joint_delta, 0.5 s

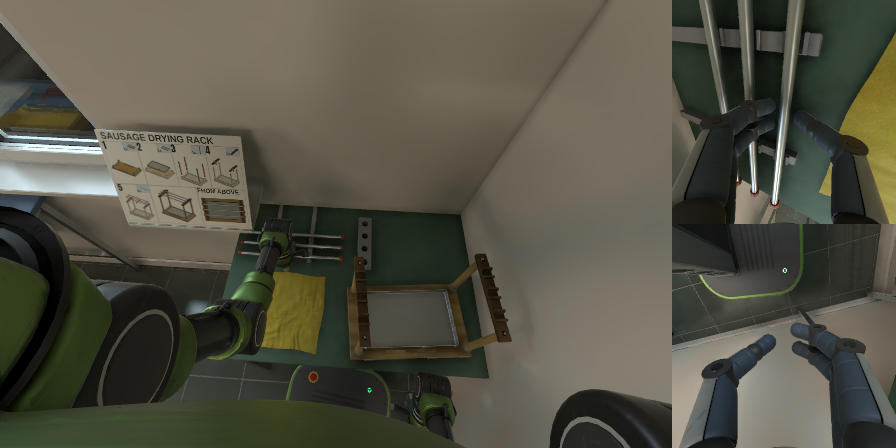R joints 0 -30 78 0 -84 0, 105 -220 750, 7 0 -100, 100 0 7, 16, tips 0 -18 145, 12 16 146, -12 16 146. L joints 7 9 61 0 -86 1, 502 272 824, 39 6 -92, -91 -13 -39, 20, tips 0 20 145, 12 -18 147, -12 -18 147. Torso joints 836. Base. Camera 97 14 1825, 49 10 -86, 20 -98 0

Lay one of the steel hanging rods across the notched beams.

R500500500500500500499i500500500m500500500 L500499501500499500480t500494500i500509500m500509500 B500500500
